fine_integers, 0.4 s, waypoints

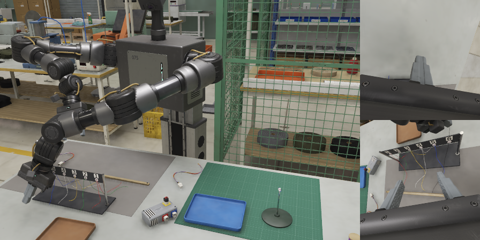R 448 -126 1002, 45 47 -76, 46 -85 -25, 70. L 686 -110 853, 42 -28 -86, 26 -88 40, 0. Base. Camera 1154 894 1537, -75 -54 -38, -58 82 -3
44793,-12573,100160,-25788,-5269,-7910,6971,68640,-10951,85316,26868,4827,5337,0,0,0,0

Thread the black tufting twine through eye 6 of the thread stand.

44420,-12295,100452,-25842,-5299,-7930,6970,68605,-10990,85385,26841,4849,5333,2000,0,1,1
